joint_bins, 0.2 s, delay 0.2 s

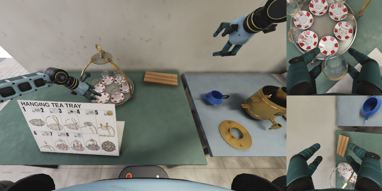R joints 117 68 -96 103 81 -74 -143, 579 -328 412, 64 0 -77, -77 0 -64, 68, tips 19 -42 131, 19 42 131, -19 40 131, -19 -40 131. L joints 98 66 -118 96 -79 45 -111, 536 302 130, 30 -30 -91, -69 -72 1, 68, tips 18 42 131, 19 -42 131, -19 -26 133, -19 28 133. Torso joints 683. Base. Head 0 52. Camera 128 1 636, 61 0 -79, 0 -100 0

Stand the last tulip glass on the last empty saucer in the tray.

128 128 128 128 128 128 128 155 128 128 128 128 128 128 128 128 128 128 128 128 120 113 133 109 135 127 122 154 128 128 128 128 128 128 128 128 128 128 128 128 128 128 128 128 128 128
